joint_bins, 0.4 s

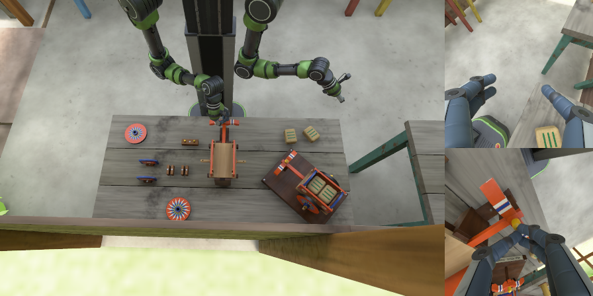R joints -53 -7 124 -23 -96 -103, 309 82 169, -10 35 -93, -89 38 24, 0, tips 0 -4 145, 12 6 147, -12 5 146. L joints 67 -12 132 1 -71 120, 172 625 233, -36 55 -76, 90 41 -12, 73, tips 0 46 145, 12 -45 146, -12 -44 146. Torso joints 727. Base. Camera 882 108 1302, -35 -3 -94, -3 100 -2

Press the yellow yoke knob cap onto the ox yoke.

128 130 131 128 124 126 0 128 128 128 128 129 128 128 128 128 128 128 127 128 128 128 149 128 128 128 128 128 128 128 128 128 129 128 128 128
